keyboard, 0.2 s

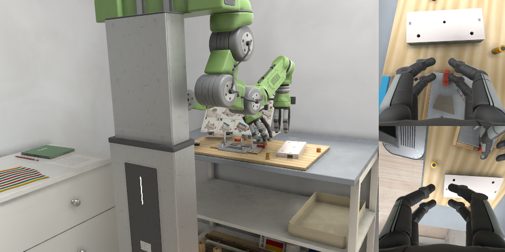R 368 341 1475, 0 100 0, 36 0 93, 25, tips 18 -20 147, 18 20 146, -18 20 146, -18 -20 146. L 332 418 1631, 45 86 -22, -49 4 -87, 24, tips 18 20 147, 18 -20 147, -18 -20 147, -18 21 147. Base. Camera 485, -1 21 98, 100 5 0

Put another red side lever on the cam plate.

L> a4 r17 w25 q7
